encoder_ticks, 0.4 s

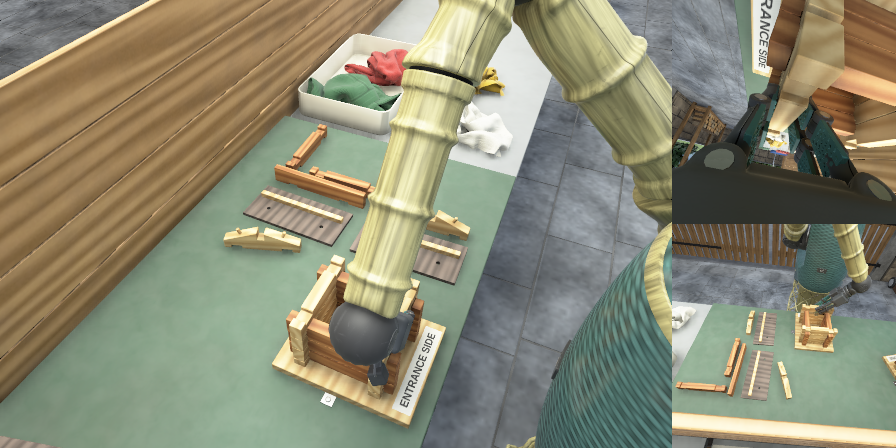R joints 136 -7 55 124 -59 -78 -1, 452 36 148, 12 -64 -76, 98 19 0, 24. Torso joints 613. Base. Camera 231 499 880, 42 -57 -70, -81 -59 -1
3591,1967,2669,3455,1379,1160,2037,24,613,0,0,2048

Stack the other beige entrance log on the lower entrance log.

3581,1964,2664,3455,1370,1166,2045,40,613,0,0,2048
